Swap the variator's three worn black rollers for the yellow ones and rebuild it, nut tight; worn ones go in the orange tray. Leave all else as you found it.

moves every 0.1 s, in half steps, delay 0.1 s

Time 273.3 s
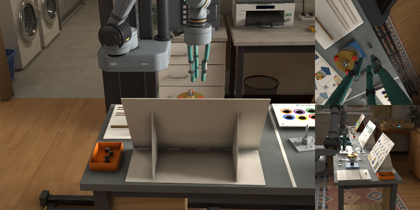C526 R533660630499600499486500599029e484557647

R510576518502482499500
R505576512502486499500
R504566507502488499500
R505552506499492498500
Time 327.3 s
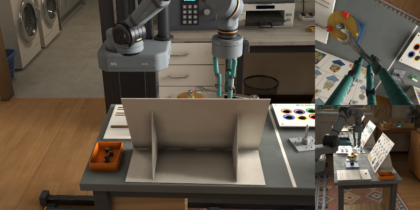C526 R553656590500600500543500590030e507571626

R515496524500436500500
R514500522500436500500
R512500521501438502500
R512498521501436502500
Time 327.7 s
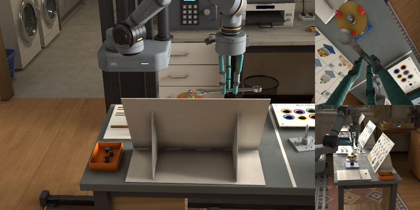C526 R557656595500600500489500599030e509570629

R514500522500436500500
R512500521500436500500
R511502519500436500500
R513506518500436500500
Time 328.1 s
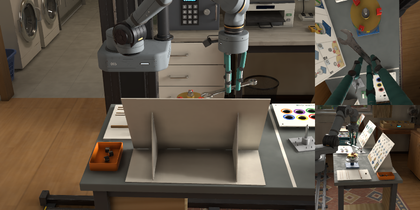C526 R560656600500600500443500582030e510570631

R511510517500436500500
R510512518500436500500
R507518515500436500500
R506524510500436500500
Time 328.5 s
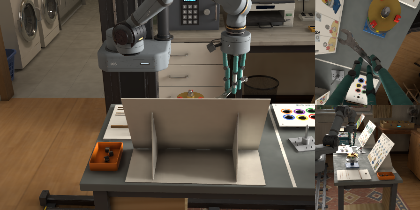C526 R562659603500600500411500545030e512571632

R505530509500436500500
R504536505500440500500
R501556502500460500500
R500574500500482500500e510536487
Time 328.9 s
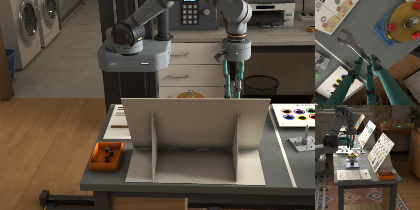C526 R563668605500600500400500505030e514574632

R499582498
R500578500
R500568500
R500554500
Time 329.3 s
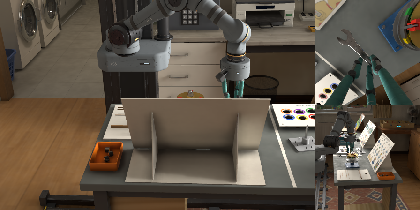C526 R563684605500600500400500503030e516581629

R500538500
R500524500
R500516500
R500510500
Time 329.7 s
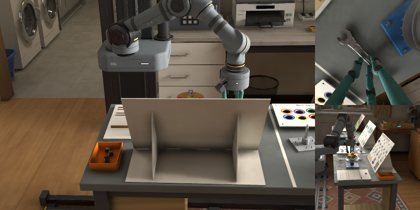C526 R563692605500600500400500503030e518586628

R500506500
hold
hold
R500500500
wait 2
